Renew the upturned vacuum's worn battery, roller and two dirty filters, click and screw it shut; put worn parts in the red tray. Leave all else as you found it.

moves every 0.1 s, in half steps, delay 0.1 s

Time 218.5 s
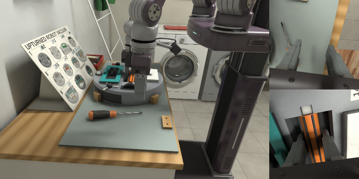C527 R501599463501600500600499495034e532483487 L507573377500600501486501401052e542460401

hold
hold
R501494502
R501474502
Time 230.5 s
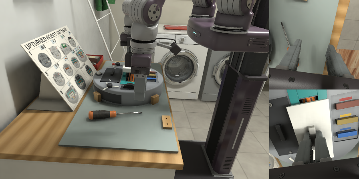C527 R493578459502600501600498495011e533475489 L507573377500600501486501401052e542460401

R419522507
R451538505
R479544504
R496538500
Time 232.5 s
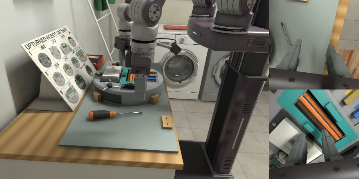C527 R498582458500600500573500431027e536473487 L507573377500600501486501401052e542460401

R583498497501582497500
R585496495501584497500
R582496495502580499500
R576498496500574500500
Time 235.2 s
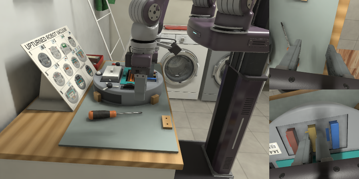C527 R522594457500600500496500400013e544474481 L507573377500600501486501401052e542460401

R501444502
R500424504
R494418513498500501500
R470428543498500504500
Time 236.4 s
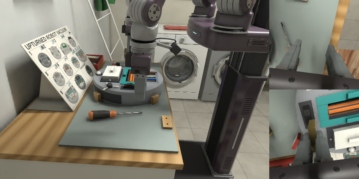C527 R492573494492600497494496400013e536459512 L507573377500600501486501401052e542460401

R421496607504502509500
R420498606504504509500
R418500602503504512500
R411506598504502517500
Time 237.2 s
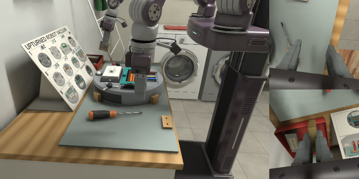C527 R453576532470595500492498400013e522476532 L507573377500600501486501401052e542460401

R383528558508502538500
R394542554507504533500
R415558545507502529500
R452572529503502519500
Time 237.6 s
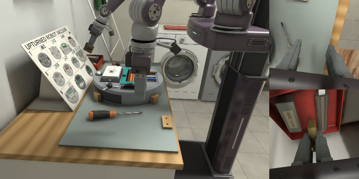C527 R429585542450586505490500400013e515498536 L507573377500600501486501401052e542460401

R483578511
R499566503500500504500
R503548501
R503524501
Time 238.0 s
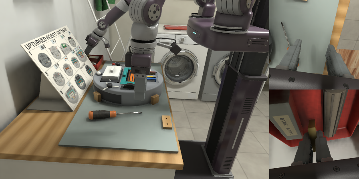C527 R425600545445583506490500400013e515514537 L507573377500600501486501401052e543460401

hold
hold
R503502501500500500512
hold
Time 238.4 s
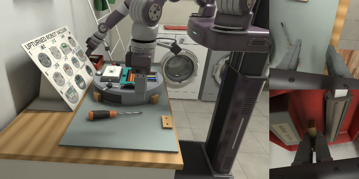C527 R425601545444583506490500400018e515515537 L507573377500600501486501401052e542460401

R504496500
R516476499
R534458497499500498500
R559446493499500487500
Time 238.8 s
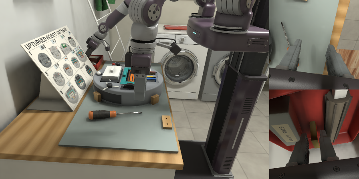C527 R427599545444583506490500400025e515507537 L507573377500600501486501401052e542460401

R583448489497500473500
R603456486495500463500
R616466485495498458500
R621478482495496458500
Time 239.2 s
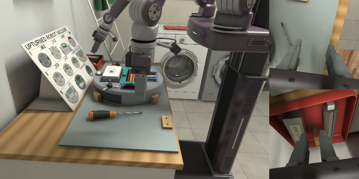C527 R445589542461592504490500400025e519486536 L507573377500600501486501401052e542460401

R622490479497494462510
R622498476498492468500
R622504476498490475500
R622508476498490478500
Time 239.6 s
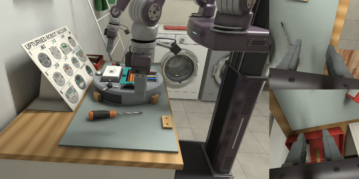C527 R470587538484599502495501400035e525475534 L507573377500600501486501401052e542460401

R616508478498490478500
R599506480499492479500
R576504485499494484500
R545502492498496489500
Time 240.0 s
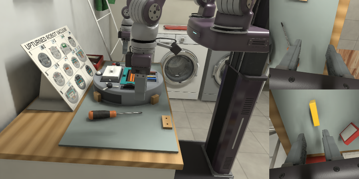C527 R492589534497600501502501400035e528470533 L507573377500600501486501401052e542460401

R518500498
hold
hold
hold
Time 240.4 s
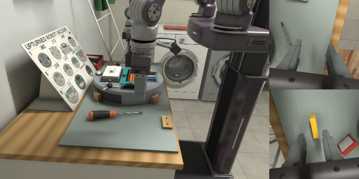C527 R496589534500600500503500400035e529469533 L507573377500600501486501401052e542460401

hold
R503514501
R504530500
R504540500
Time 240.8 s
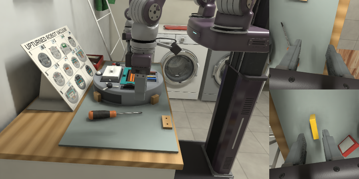C527 R496593533501600500503500400035e527472533 L507573377500600501486501401052e542460401

R503540501501500502500
R503538501
R501532502
R501518502
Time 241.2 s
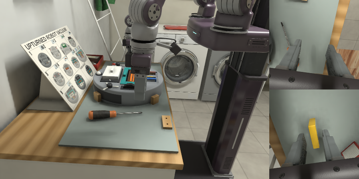C527 R497602533500600500503500400035e524479532 L507573377500600501486501401052e542460401

hold
hold
R503498501500500500465
hold
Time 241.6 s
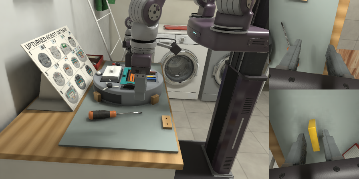C527 R497602533500600500503500400015e524479533 L507573377500600501486501401052e542460401

hold
hold
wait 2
R501472502
R503442501
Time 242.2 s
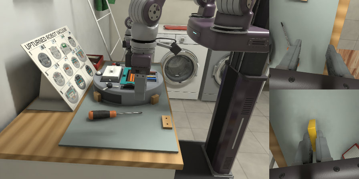C527 R496600533500600500503500400013e525478532 L507573377500600501486501401052e542460401

R503412498
R507396488
R516400461499502498500
R525418432
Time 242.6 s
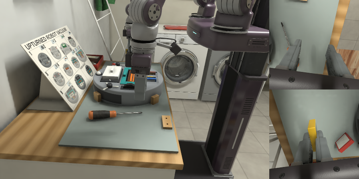C527 R498580530499600500503500400013e533462530 L507573377500600501486501401052e542460401

R531450404499502498500
R536480389499502498500
R538496385499504498500
R540498384497504499500
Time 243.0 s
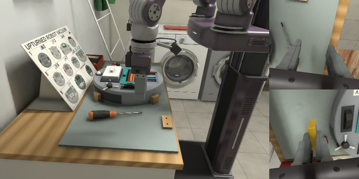C527 R505574508500600502500502400013e540456516 L507573377500600501486501401052e542460401

R540498384
R542500383497502499500
R542500383497504499500
R540500384
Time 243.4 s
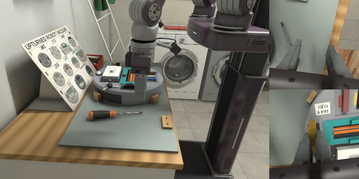C527 R514574483499600501498501400013e545456501 L507573377500600501486501401052e542460401

R539502383497504499500
R538508388
R530520414
R521528444496502498500
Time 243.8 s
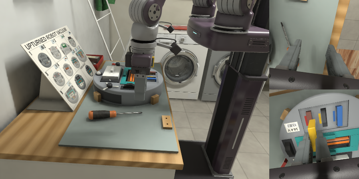C527 R521576461499600502496502400013e550460488 L507573377500600501486501401052e542460401

R512520471
hold
hold
hold
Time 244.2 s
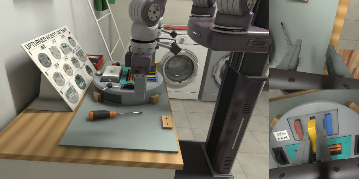C527 R522579457500600500495500400013e549463486 L507573377500600501486501401052e542460401

R503516501
R503530501501500502500
R501526502
R501516502
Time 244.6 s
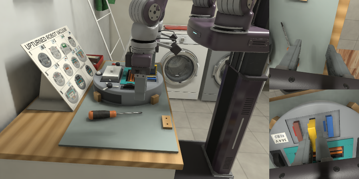C527 R522583457500600501496501400013e548466484 L507573377500600501486501401052e542460401

R502512503
R502510503
R501510502
R503510501
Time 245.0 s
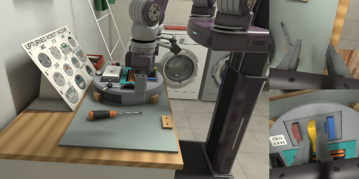C527 R522586457500600501495501400013e547468483 L507573377500600501486501401052e542460401

hold
hold
hold
R501514502
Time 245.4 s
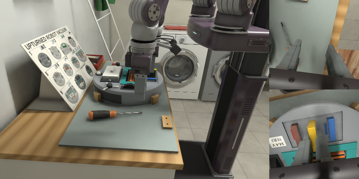C527 R522587457500600501495501400013e547469483 L507573377500600501486501401052e542460401

R501528502
R501536502
R501534502
R503520501
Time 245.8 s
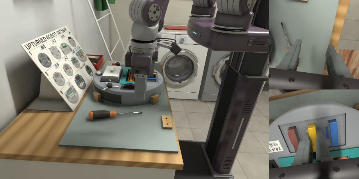C527 R522594457500600501495501400013e545474481 L507573377500600501486501401052e542460401

hold
hold
hold
R501502502500500500514
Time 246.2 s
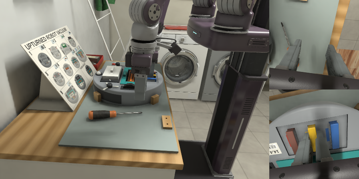C527 R522594457500600501495501400013e545475481 L507573377500600501486501401052e542460401

hold
hold
hold
R504496502
R504480502
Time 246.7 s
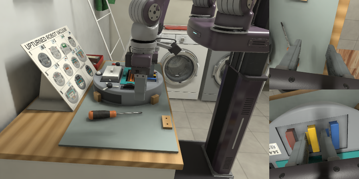C527 R522595457500600501495501400027e545475481 L507573377500600501486501401052e542460401

R502460503
R503446519
R505444537
R504458547
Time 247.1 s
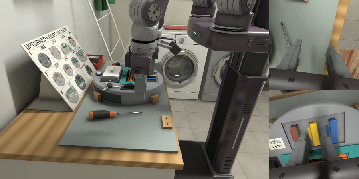C527 R522586460500600500495500400027e547466485 L507573377500600501486501401052e542460401

R504476547500500500500
R503492531
R503498512
hold
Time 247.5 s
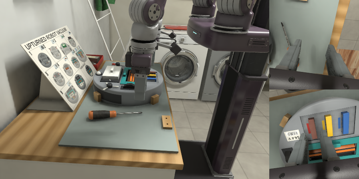C527 R523582467500600500495500400027e548462490 L507573377500600501486501401052e542460401

hold
hold
R502498503
hold
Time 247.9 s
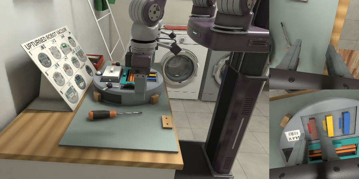C527 R523582467500600500495500400027e548462489 L507573377500600501486501401052e542460401

hold
hold
R501500502
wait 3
R501514502
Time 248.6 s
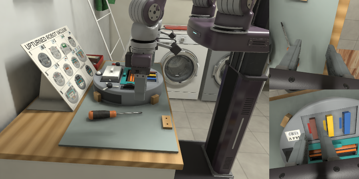C527 R523582467500600500495500400027e548462489 L507573377500600501486501401052e542460401

R501530502
R502538503
R501538502
R502538503
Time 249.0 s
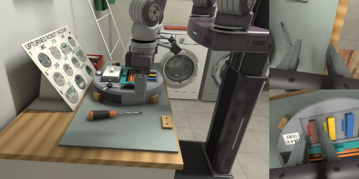C527 R523589467500600501495501400027e545468487 L507573377500600501486501401052e542460401

R501532502
R501518502
hold
hold
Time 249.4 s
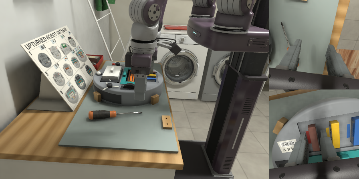C527 R522594467500600500495500400027e543472486 L507573377500600501486501401052e542460401

R504498502498500501473
hold
hold
R501498502
